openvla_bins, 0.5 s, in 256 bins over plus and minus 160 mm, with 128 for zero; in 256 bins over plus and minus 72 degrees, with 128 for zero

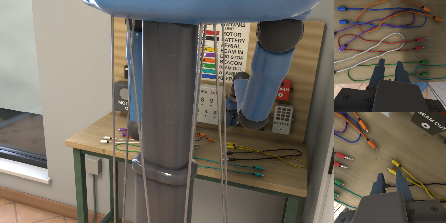R 292 55 1587, -11 84 53, 93 -9 34, 26. L -40 -4 1548, 14 79 60, 86 20 -47, 26. Base. Camera 699, 3 -94 -34

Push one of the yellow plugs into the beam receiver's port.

137 151 142 140 75 117 69 139 129 113 131 129 126 69 128 128 128
